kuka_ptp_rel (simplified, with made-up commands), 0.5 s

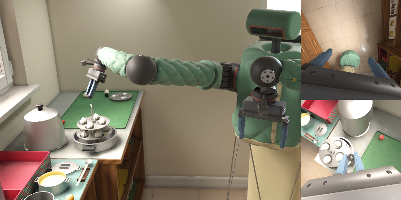R joints 107 8 86 120 -77 -93 71, 408 -808 224, 47 -17 -87, -35 -94 0, 20. L joints 112 42 -91 110 110 -98 69, 686 132 323, 0 0 -100, 0 -100 0, 110. Torso joints 528. Base. Camera 1647 388 830, -77 -52 -36, -54 84 -5

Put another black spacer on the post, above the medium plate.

R: PTP_REL {A1 0.24, A2 -6.74, A3 -1.35, A4 2.80, A5 -1.21, A6 0.15, A7 3.97}
R: GRIP(0.0)
L: PTP_REL {A1 0.03, A2 -0.02, A3 0.01, A4 0.05, A5 0.01, A6 -0.01, A7 0.07}
